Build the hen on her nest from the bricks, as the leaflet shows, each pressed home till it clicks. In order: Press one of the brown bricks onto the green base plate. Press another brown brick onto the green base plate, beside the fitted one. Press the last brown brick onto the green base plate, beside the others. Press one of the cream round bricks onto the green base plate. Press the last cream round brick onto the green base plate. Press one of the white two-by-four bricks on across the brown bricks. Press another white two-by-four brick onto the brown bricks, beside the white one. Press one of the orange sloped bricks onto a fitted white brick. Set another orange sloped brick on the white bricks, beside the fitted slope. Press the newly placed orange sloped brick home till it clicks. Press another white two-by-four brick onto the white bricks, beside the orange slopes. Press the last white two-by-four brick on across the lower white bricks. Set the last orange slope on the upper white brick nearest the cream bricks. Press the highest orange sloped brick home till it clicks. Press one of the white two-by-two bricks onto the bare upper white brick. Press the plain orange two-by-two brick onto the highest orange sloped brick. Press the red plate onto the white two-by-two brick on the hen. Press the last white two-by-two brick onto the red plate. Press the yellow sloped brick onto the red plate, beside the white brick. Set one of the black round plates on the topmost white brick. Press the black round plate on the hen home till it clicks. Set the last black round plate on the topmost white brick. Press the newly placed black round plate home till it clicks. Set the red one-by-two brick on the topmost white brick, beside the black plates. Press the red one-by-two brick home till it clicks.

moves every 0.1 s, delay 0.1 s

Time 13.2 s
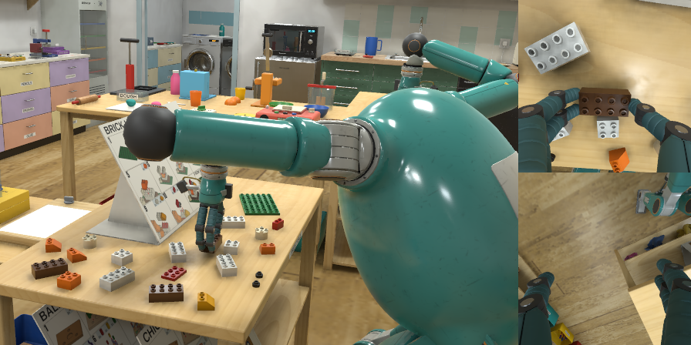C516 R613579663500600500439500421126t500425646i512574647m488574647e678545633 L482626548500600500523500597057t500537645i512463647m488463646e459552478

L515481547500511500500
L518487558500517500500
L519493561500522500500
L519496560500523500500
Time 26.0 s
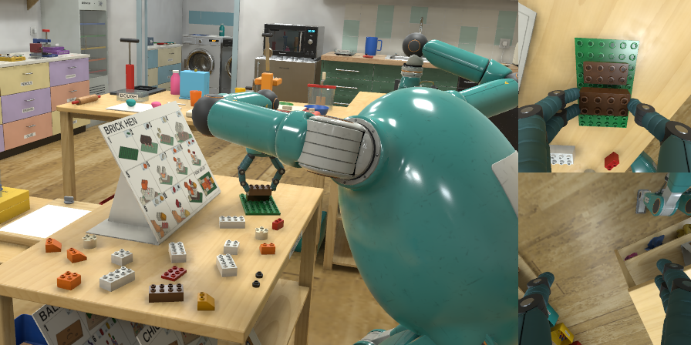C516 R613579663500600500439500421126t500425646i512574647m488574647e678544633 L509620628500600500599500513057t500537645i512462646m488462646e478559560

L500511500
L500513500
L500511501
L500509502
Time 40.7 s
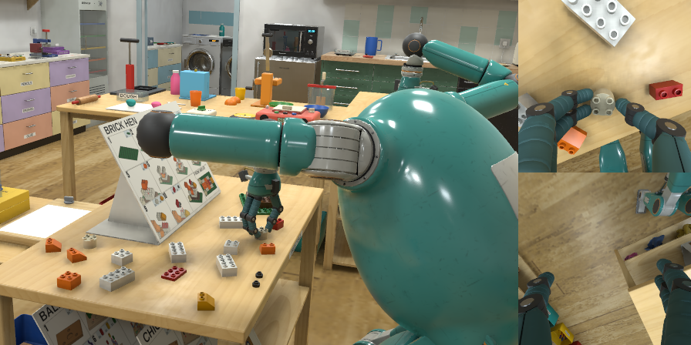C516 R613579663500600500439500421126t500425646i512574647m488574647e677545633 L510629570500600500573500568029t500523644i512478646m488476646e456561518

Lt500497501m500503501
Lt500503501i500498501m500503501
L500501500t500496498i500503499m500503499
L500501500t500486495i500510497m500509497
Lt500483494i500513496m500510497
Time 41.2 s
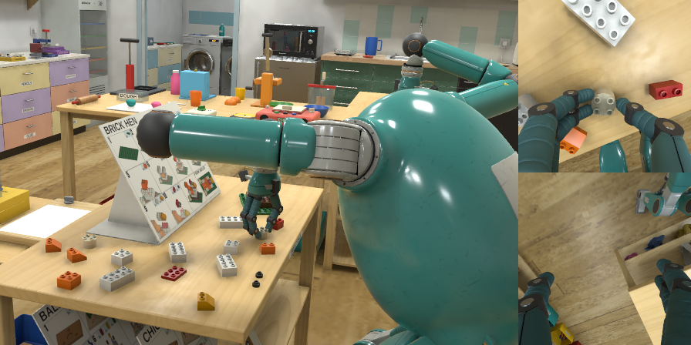C516 R613579663500600500439500421126t500425646i512574647m488574647e677545633 L510629570500600500573500568026t500523645i512479647m488479646e456561518

Lm500510497
Li500512496m500511496
Lm500512496
hold
L500499500
L500493500
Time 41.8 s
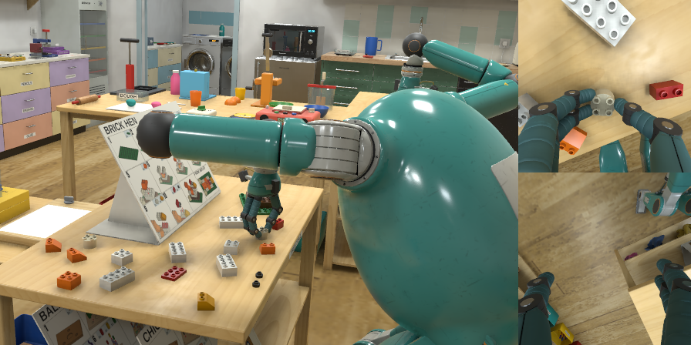C516 R613579663500600500439500421126t500425646i512574647m488574647e677545633 L510629570500600500573500568023t500520645i512481646m488479646e456561518

L500486502500499499500
L501480511500495499500e503485508
L502478522500489500500
L503482534500479500500
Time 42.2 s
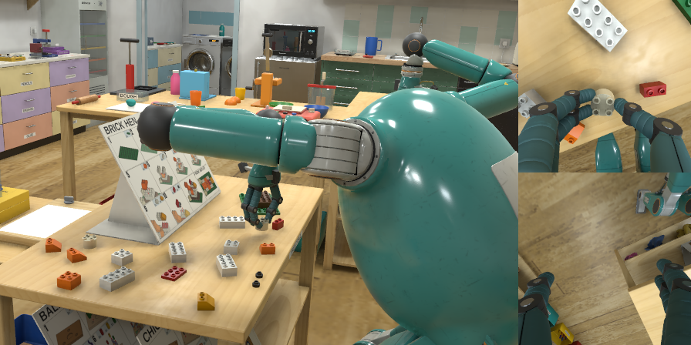C516 R613579663500600500439500421126t500425646i512574647m488574647e677545633 L510622573500600500570500572023t500520645i512481646m488479646e457558519

L504489541500470500500
L503493544500464501500
L503495543500461501500
L504497544500459500500t500483494i500513496m500513496
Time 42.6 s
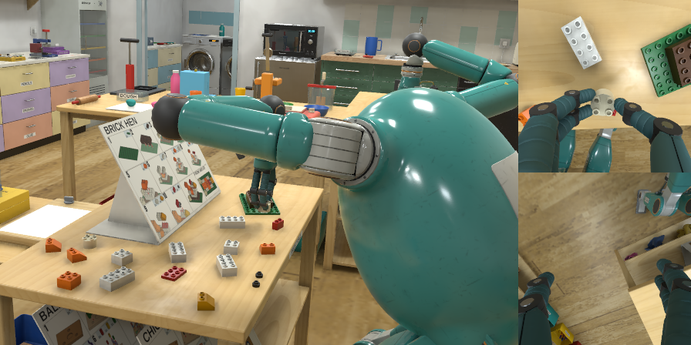C516 R613579663500600500439500421126t500425646i512574647m488574647e678545633 L511618590499600499530501595022t500520645i512481646m488479646e461555533

L504498545500458500500t500481492i500515495m500515495e518496532
L503499545500458501500t500478491i500517494m500517494
L503499545500458501500t500479491
L503500544501458500500
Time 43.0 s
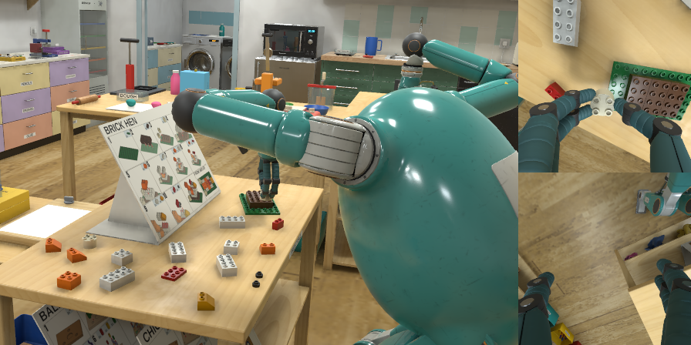C516 R613579663500600500439500421126t500425646i512574647m488574647e678544633 L512617610499600497468502595022t500519645i512481646m488479646e469554548

L503500543501459500500
L503500544500458500500
L503500543500458500500
L503502539500459500500
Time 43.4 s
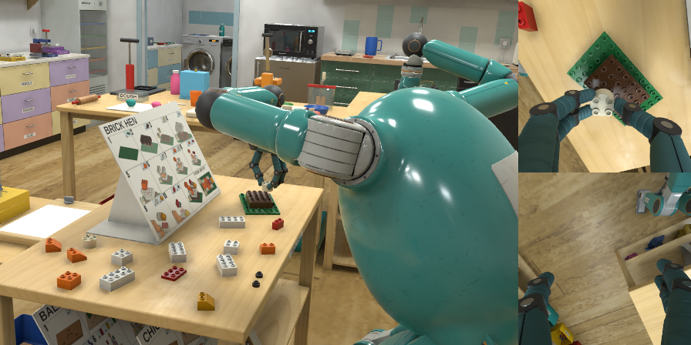C516 R613579663500600500439500421126t500425646i512574647m488574647e678545633 L513617629501600497418503558022t500519645i512481646m488479646e480555561

L502502534500460500500
L502503528500462500500
L501504522501468500500
L501506514501478501500
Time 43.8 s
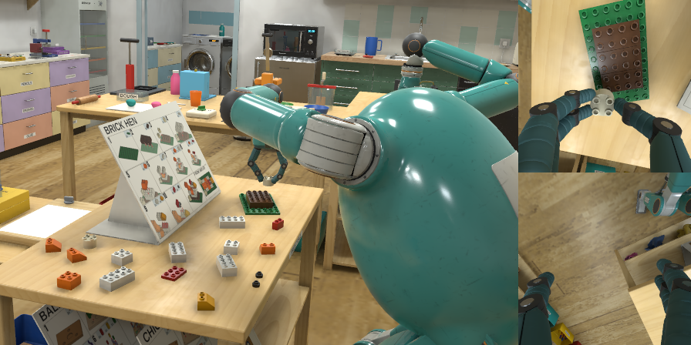C516 R613579663500600500439500421126t500425646i512574647m488574647e678545633 L514618643503600497400503504022t500519645i512481646m488479646e493556572

L500506508501486501500
L500504504500493500500
hold
hold
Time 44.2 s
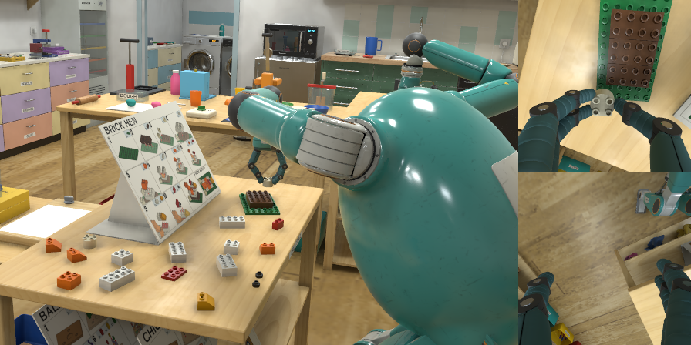C516 R613579663500600500439500421126t500425646i512574647m488574647e678545633 L514620646503600497401503485022t500519645i512481646m488479646e497558574

hold
L498505499501500501500
L497510499502500501500
L498512499
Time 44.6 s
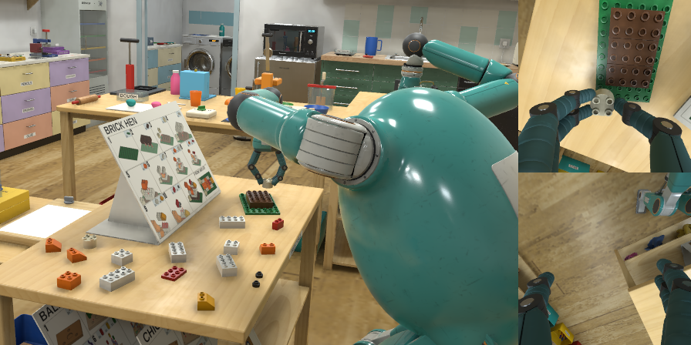C516 R613579663500600500439500421126t500425646i512574647m488574647e678545633 L514622646502600498401502485022t500519645i512481646m488479646e497558574

L500511499
L500509499
L499507499
L500505499
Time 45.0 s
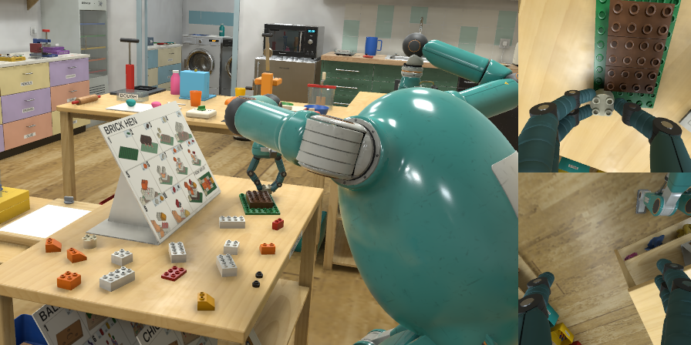C516 R613579663500600500439500421126t500425646i512574647m488574647e678545633 L513626646502600499401502485022t500519645i512481646m488479646e496561573

L501503500
L501504500
L500506499
L501510499499500500500
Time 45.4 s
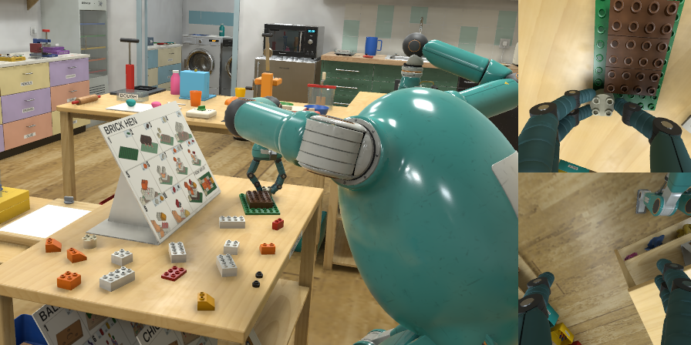C516 R614579663500600500439500421126t500425646i512574647m488574647e678545633 L514627646502600500401502485022t500519644i512481646m488479646e495561573

L501514499
L501512498
L501511498
hold
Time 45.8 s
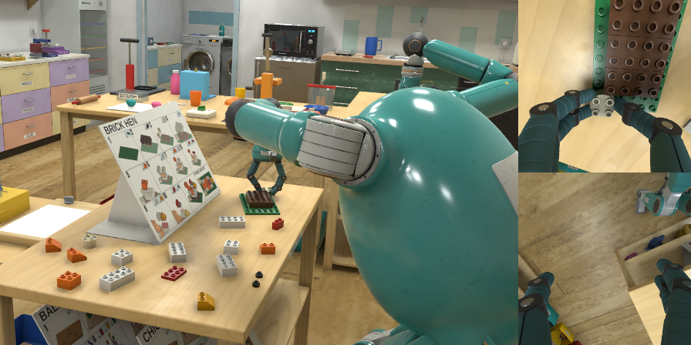C516 R614579663500600500439500421126t500425646i512574647m488574647e678545633 L514628645502600500401502485021t500519644i512481646m488479645e496562573

hold
L501505499t500489496i500509498m500508498
L500501500t500499500i500501500m500501500
L500500500t500501500i500499500m500499500
Lt500502500i500498500m500498500
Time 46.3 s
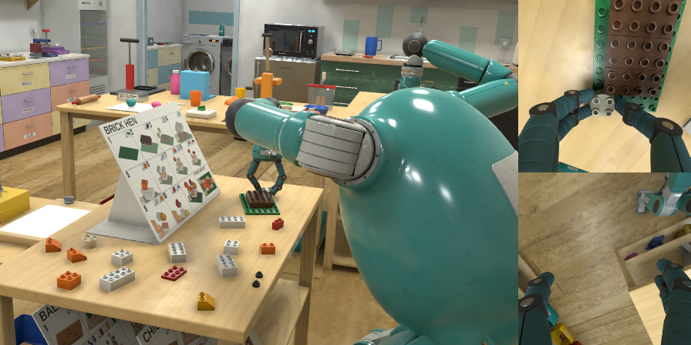C516 R613579663500600500439500421126t500425646i512574647m488574647e678545633 L514628646502600499401502485024t500520645i512480646m488478646e496562574

L500500500t500503500i500497500m500497500
L500497500t500503500i500497500m500497500
L499487497
L497478492500501500500t500504500i500496500m500497500
L490474475500502500500t500507500i500493500m500495500
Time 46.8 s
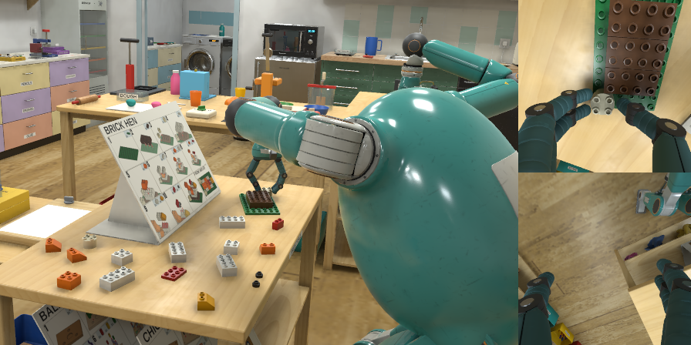C516 R613579663500600500439500421126t500425646i512574647m488574647e678545633 L513626645502600498401502485031t500524645i512477646m488475646e495561573

L483476458500503500500
L478480447500505500500
L478486444499508499500
L477489442499510500500t500501500
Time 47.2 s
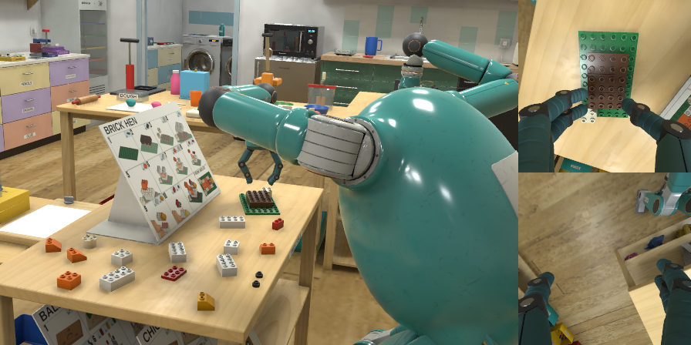C516 R613579663500600500439500421126t500425646i512574647m488574647e678545633 L507616629501600499400501490043t500530645i512470646m488470646e479554560

L476491442499512500500
L475493441499513500500
L475494442499514500500
L474495443499515500500e478494442
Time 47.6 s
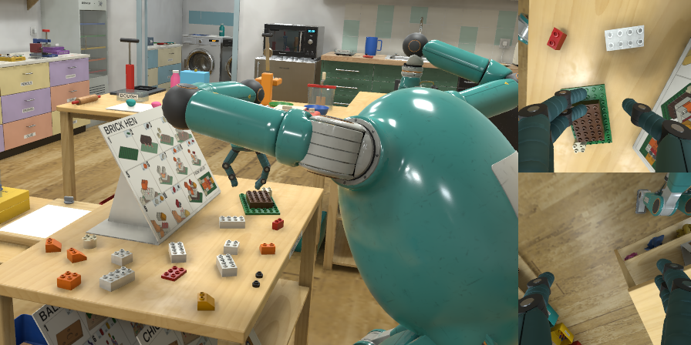C516 R613579663500600500439500421126t500425646i512574647m488574647e678545633 L498611604501600499400501507044t500531645i512470646m488470646e463551538

L474495443500515500500e483492439
L473496443499514500500
L471496444499514500500
L470497446499514500500
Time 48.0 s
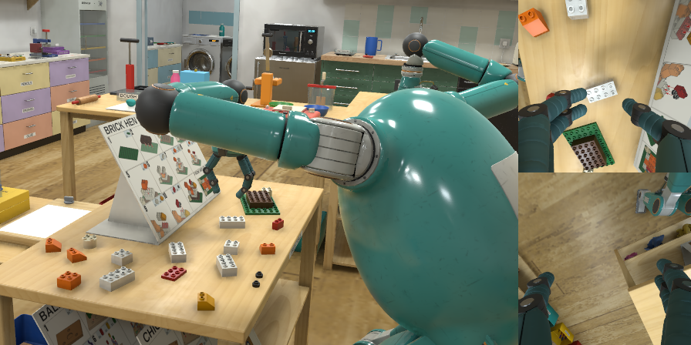C516 R613579663500600500439500421126t500425646i512574647m488574647e678545633 L487609579500600499404501528044t500531645i512470646m488470646e456548511

L468497447500514500500
L465498448500514500500
L462499450499514500500e516492442
L458499454499514501500e519490450
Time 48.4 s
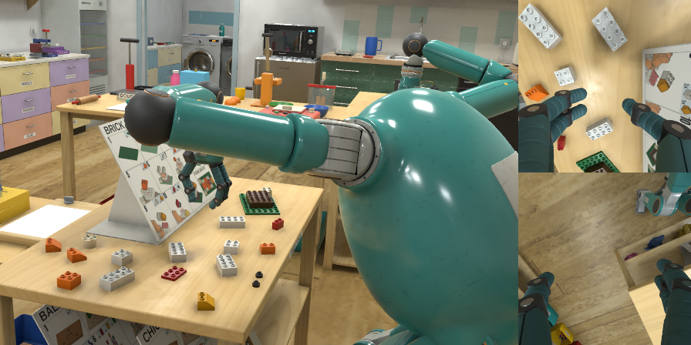C516 R613579663500600500439500421126t500425646i512574647m488574647e678545633 L473608556501600500412501548044t500531645i512470646m488470646e459547482

L454500461500514501500
L447502469500514500500
L443502480500514500500
L440504493500514501500
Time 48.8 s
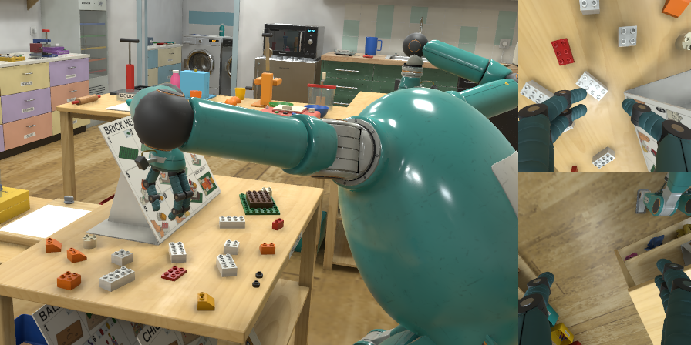C516 R614579663500600500439500421126t500425646i512574647m488574647e678545633 L454608538500600500424500565044t500531645i512470646m488470646e467544465

L440507505500514501500
L442511515500514501500
L447514521500513501500e483512539
L456516522500511501500
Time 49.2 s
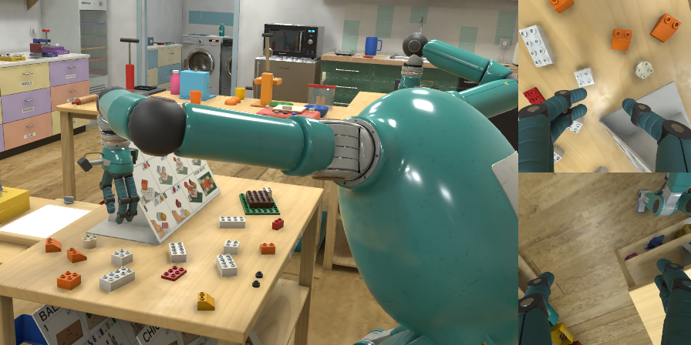C516 R613579663500600500439500421126t500425646i512574647m488574647e678545633 L428611538501600500439500579044t500531645i512470646m488470646e462548472

L467516519500508501500
L480517513500506501500
L491514507
L497508504
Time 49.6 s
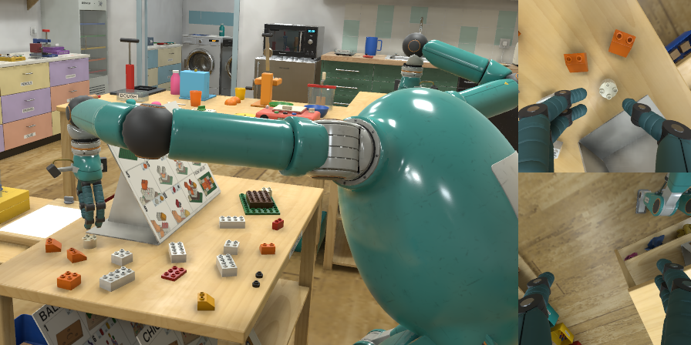C516 R613579663500600500439500421126t500425646i512574647m488574647e678545633 L413618545501600500449500586044t500531645i512470646m488470646e457553485

L499503502500501501500
hold
hold
L501502500500509500500
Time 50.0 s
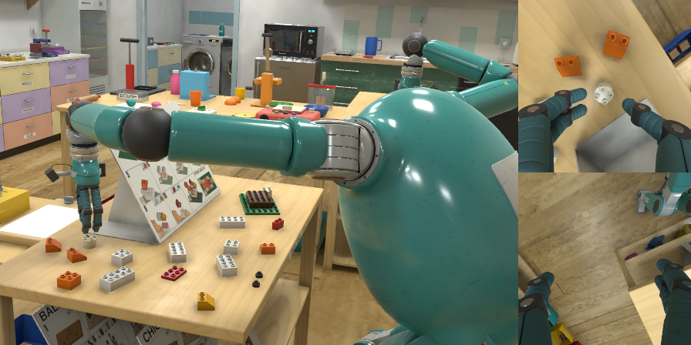C516 R613579663500600500439500421126t500425646i512574647m488574647e678545633 L412620546500600500451500587044t500531645i512470646m488470646e457554487

L501503501500520500500
L501503501500527500500
L502503502500529500500
L502505502500526500500
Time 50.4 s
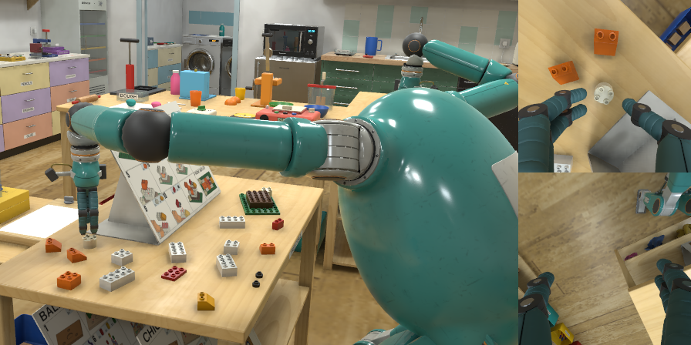C516 R613579663500600500439500421126t500425646i512574647m488574647e678545633 L412621546500600500474500597044t500531645i512470646m488470646e457555487

L501508501500521500500t500501500
L500514500500514500500t500498500i500503500m500502500
L500518500500507500500
L500515500t500496500i500505500m500504500
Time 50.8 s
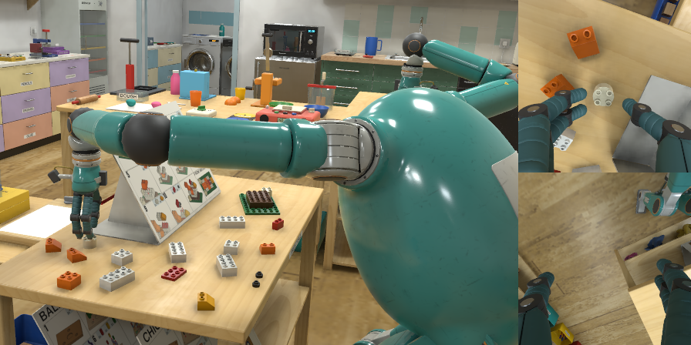C516 R613579663500600500439500421126t500425646i512574647m488574647e678545633 L413625547500600500505500600044t500531645i512470646m488470646e457557487

L500509500t500496500i500505500m500504500
Li500505500m500504500
L500501500t500496501i500505501m500504501
Li500505501m500504501
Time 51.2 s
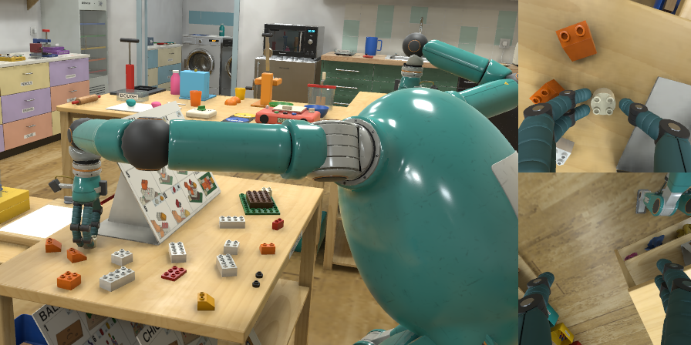C516 R613579663500600500439500421126t500425646i512574647m488574647e678545633 L413629547500600500508500600034t500527645i512476646m488474646e457559487

Lt500496500i500505500m500504500
Lt500495500i500506499m500505500
Lt500495500i500507499m500506500
Lt500501500i500501500
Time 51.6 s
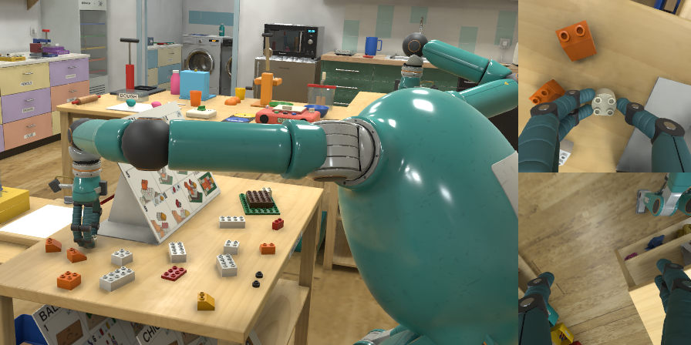C516 R613579663500600500439500421126t500425646i512574647m488574647e678545633 L413629547500600500507500600026t500523646i512480647m488479647e457559487

Lt500494498i500505498m500504498
Lt500484494i500512496m500510496
Lt500477491i500516494m500514495
Lt500482493i500513495m500511496
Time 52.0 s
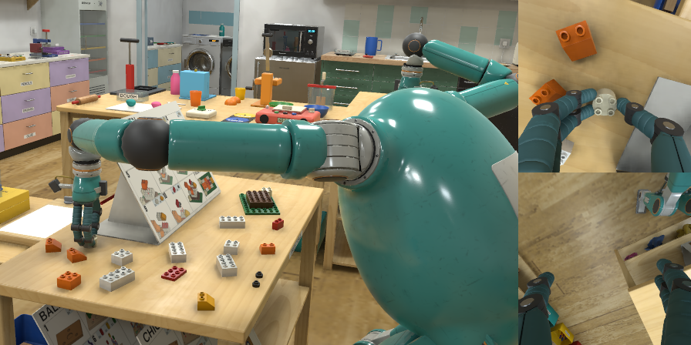C516 R613579663500600500439500421126t500425646i512574647m488574647e678545633 L413629547500600500507500600023t500522645i512482647m488481646e457559487

Lm500512496
Li500514495
Lt500483493m500513495
hold
Lt500482493i500515494m500514495
L501498500t500481493
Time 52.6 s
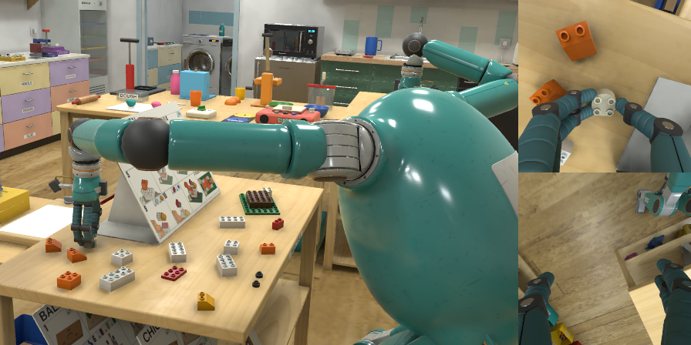C516 R613579663500600500439500421126t500425646i512574647m488574647e678545633 L413629547500600500507500600022t500521645i512482647m488481646e457559487

L504490497t500481492i500516494m500515495
L509482492500501501500t500480492
L522480481500502501500
L536483471500504500500i500517493m500516494
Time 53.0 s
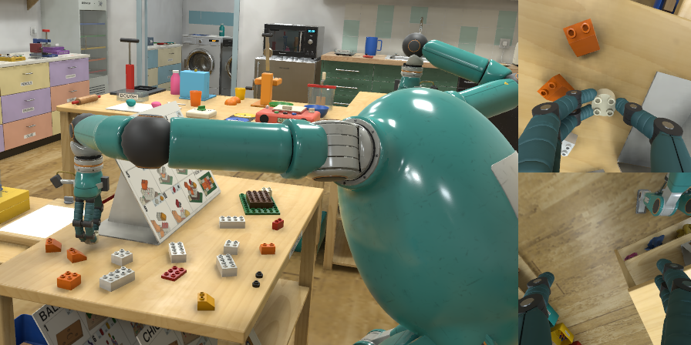C516 R613579663500600500439500421126t500425646i512574647m488574647e678545633 L415625545500600500508500600022t500521645i512482647m488481646e457557484

L546487467500507499500t500478491i500518493m500517494
L551490470500509499500t500477490i500519493m500518493
L556494479499512499500
L558496491499514500500
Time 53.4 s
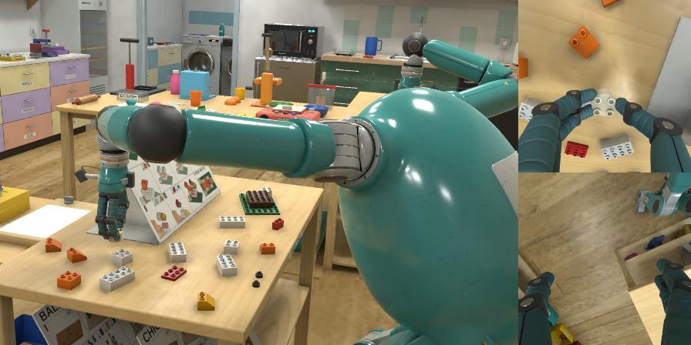C516 R613579663500600500439500421126t500425646i512574647m488574647e678545633 L433619533499600500517500599022t500521645i512482647m488481646e465549466

L556497509500515499500
L552498525500515499500e493500512
L545499539499515499500e482505530
L538500547499516499500
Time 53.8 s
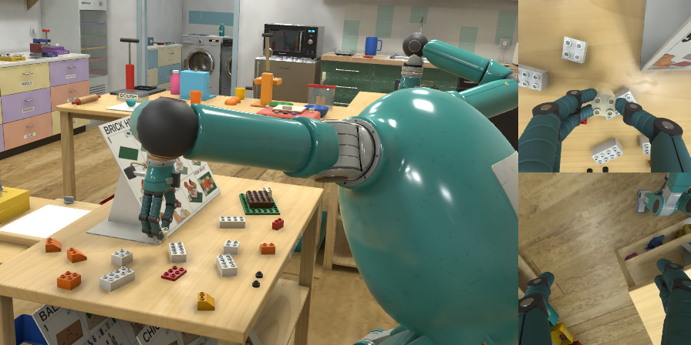C516 R614579663500600500439500421126t500425646i512574647m488574647e678545633 L457617536499600500538500593022t500521645i512483647m488481646e468546462

L533500551500516499500
L530500554500515499500
L526500555500515500500
L524501557500515500500e491510563
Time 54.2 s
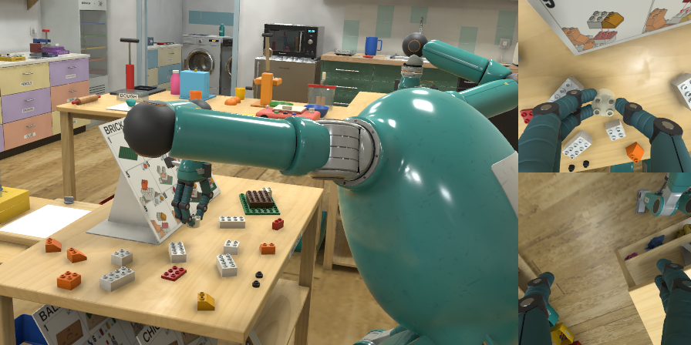C516 R613579663500600500439500421126t500425646i512574647m488574647e678545633 L471617557500600499558501581022t500521645i512483647m488481646e458552484

L522501556501515500500e498507563
L521500557501516500500e503508562
L519500557500515500500e508506560
L518501557500515500500
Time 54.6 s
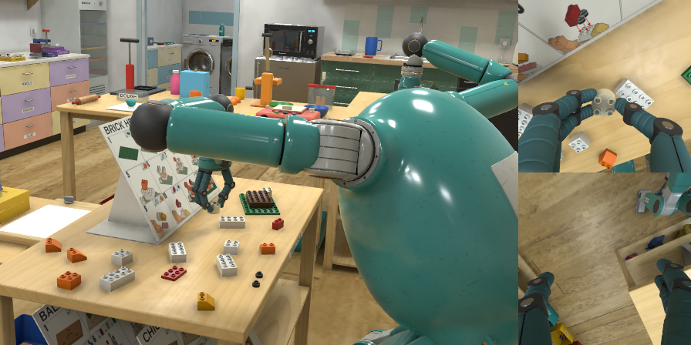C516 R613579663500600500439500421126t500425646i512574647m488574647e677545633 L481617582500600500576501565022t500521645i512483647m488481646e456556512

L518501557501515501500
L518501557501515501500
L517501557501515500500
L517502558501515500500
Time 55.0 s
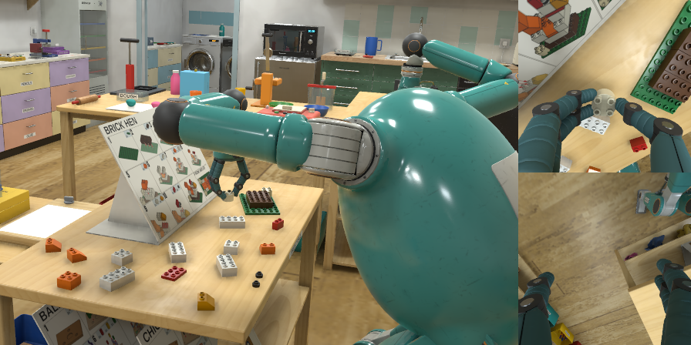C516 R613579663500600500439500421126t500425646i512574647m488574647e678545633 L488618607499600499588501547022t500521645i512482647m488481646e463558537

L516502557501515500500
L515502554501514501500
L513502548501511501500
L509503537501508500500
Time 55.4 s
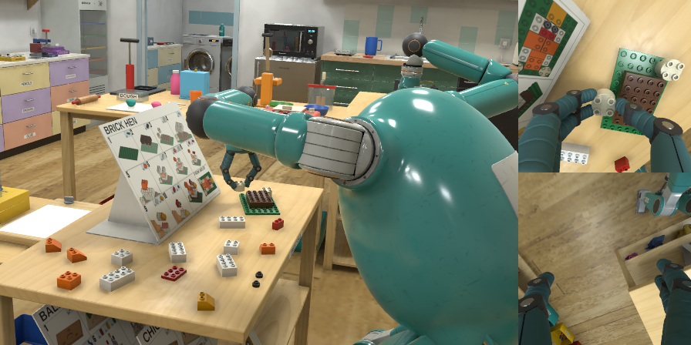C516 R613579663500600500439500421126t500425646i512574647m488574647e678545633 L495619632499600500597501526022t500521645i512483647m488481646e478559560

L506503526501506500500
L503503517
L501502509501501501500
hold
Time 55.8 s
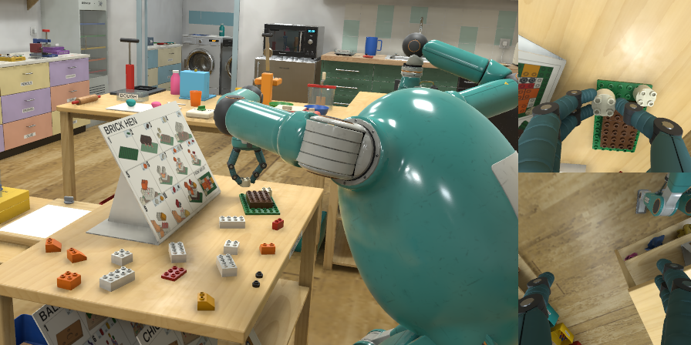C516 R613579663500600500439500421126t500425646i512574647m488574647e678545633 L498620644499600500598501517022t500521645i512482647m488481646e490560570

hold
hold
L500505499
L501511499500501500500
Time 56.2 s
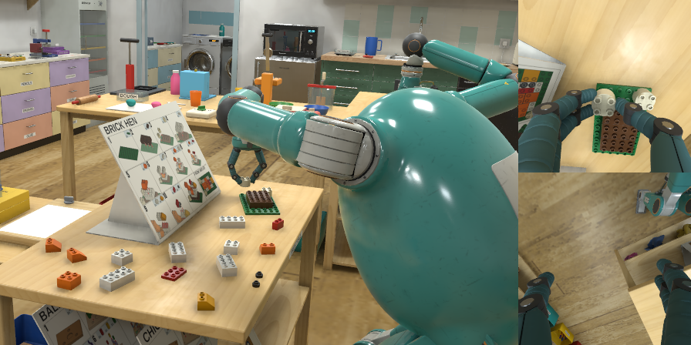C516 R613579663500600500439500421126t500425646i512574647m488574647e678545633 L498620645498600500599502517022t500521645i512483647m488481646e491560571

L501513498
L500511498
L499509498
L499507499
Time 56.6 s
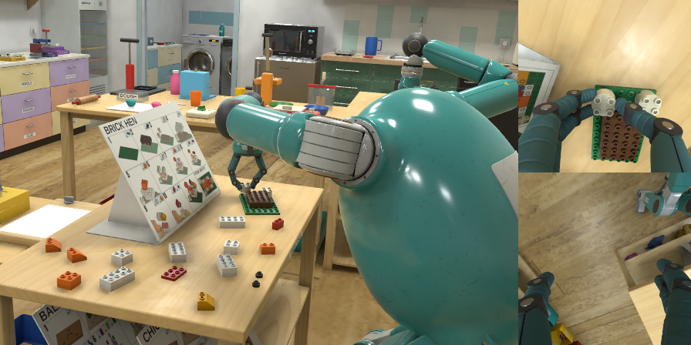C516 R613579663500600500439500421126t500425646i512574647m488574647e678545633 L498625644498600500599502516022t500521645i512482647m488481646e490563570

L500505500
L502503500
L502504500
L501507499
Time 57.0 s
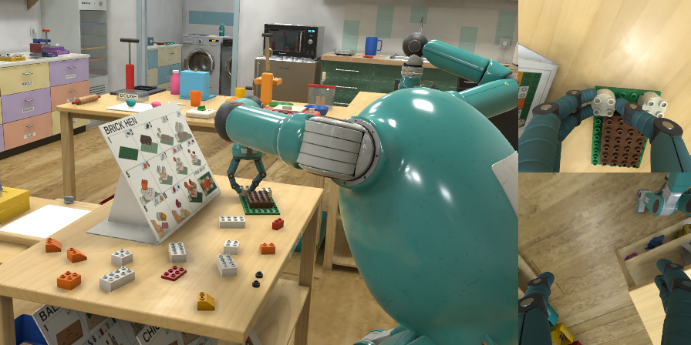C516 R613579663500600500439500421126t500425646i512574647m488574647e678545633 L498627644498600501599502516022t500521645i512482647m488481646e490564570

L501511499499500500500
L501515498
L501513498
hold
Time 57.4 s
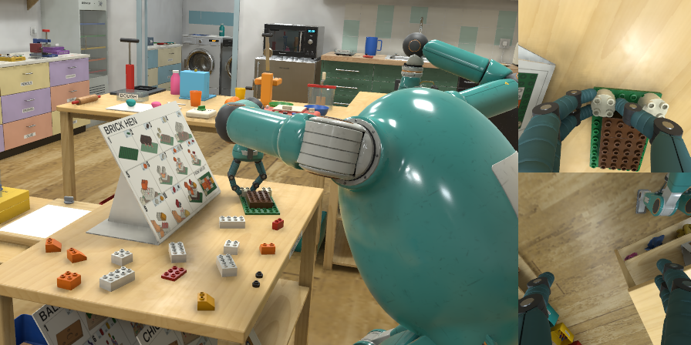C516 R614579663500600500439500421126t500425646i512574647m488574647e678545633 L498628644498600501599502516021t500520645i512482647m488481646e490564570

hold
L500506499t500489496i500510497m500509497
L500501500t500501500i500501500m500501500
L500500501t500501500i500499500m500499500
Lt500502500i500497500m500497500
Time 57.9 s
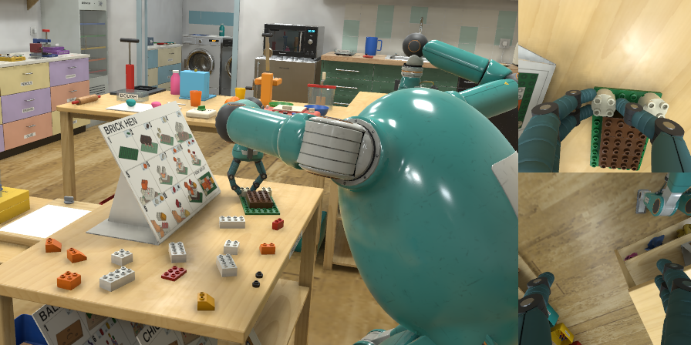C516 R613579663500600500439500421126t500425646i512574647m488574647e678545633 L498628644498600500599502516024t500522645i512481647m488480646e491564570

L500500500t500502500i500496500m500496500
L500497499t500505500i500492500m500495500
L500488498t500505500
L498479494t500505500m500496500
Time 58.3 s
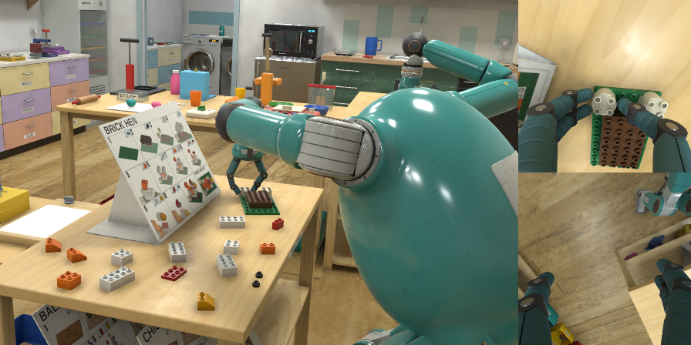C516 R613579663500600500439500421126t500425646i512574647m488574647e678545633 L498627644498600500599502516033t500526645i512475647m488475646e491564570

L491478477500497500500t500511500i500489499m500489500
L485483458499492500500t500518501i500482500m500482501
L481489448499486499500t500518501i500481500m500481501
L480494445500480499500t500512500m500487500
